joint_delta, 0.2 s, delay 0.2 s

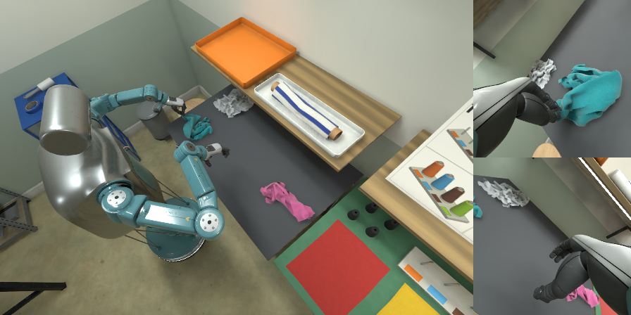R joints 81 53 -75 135 47 -91 77, 444 -182 202, 0 0 -100, 100 0 0, 69, tips 15 5 125, 21 88 126, 4 88 126. L joints 30 58 -31 116 49 -62 20, 481 287 93, 0 0 -100, -94 35 0, 0, tips 15 -44 124, 22 -50 126, 4 -41 122. Torso joints 296. Base. Camera 307 -707 1073, 21 47 -86, 79 -60 -13

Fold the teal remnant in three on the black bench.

R495508504502501513501497t500502500i500498500m500497500 L503503504508503496505500t503476489i496520491m501503498 B500500500
